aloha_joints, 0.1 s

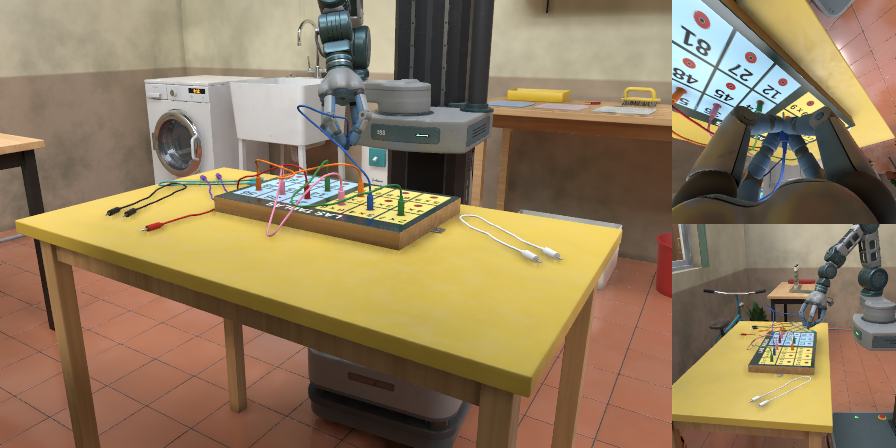R joints 92 -109 5 140 -9 11 -61, 382 -10 133, 34 27 -90, 9 94 32, 11, tips 0 -12 153, 9 0 152, 0 18 156, -17 0 156. Torso joints 573. Base. Camera 1515 556 349, -84 -44 -31, -46 89 -1
[1.599, -1.894, 0.092, 2.438, -0.165, 0.190, -1.064, 0.07, 0.000, -0.012, 0.153, 0.009, 0.000, 0.152, 0.000, 0.018, 0.156, -0.017, 0.000, 0.156, 0.573, 0.000, 0.000, 0.000]

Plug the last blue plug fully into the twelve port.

[1.717, -1.977, 0.262, 2.393, -0.176, 0.070, -1.147, 0.00, 0.000, -0.009, 0.152, 0.003, 0.000, 0.149, 0.000, 0.003, 0.148, -0.003, 0.000, 0.148, 0.573, 0.000, 0.000, 0.000]
